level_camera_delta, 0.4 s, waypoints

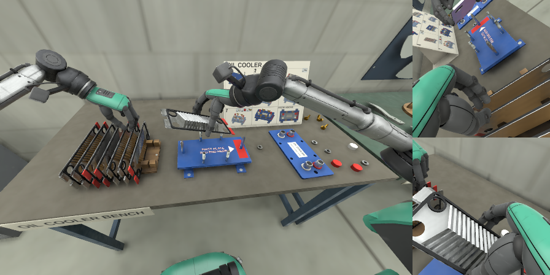R -5 264 345, -43 90 -8, -39 -10 92, 82, tips 15 -5 125, 24 92 125, 6 92 126, -10 43 56, -22 42 51. L -262 313 363, 6 100 0, -99 6 -13, 5, tips 15 -38 123, 23 -58 125, 6 -57 124, -10 -40 64, -21 -39 58. Base. Head -14 37. Camera 1296, 2 70 72, 100 -3 0

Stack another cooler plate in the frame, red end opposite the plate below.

R539542506505527454485t502517502i499490500m500491499r500500500l500500500 L500507500500500500508t500505502i501497501m500496501r500500502l500499501 B500500500 E502499
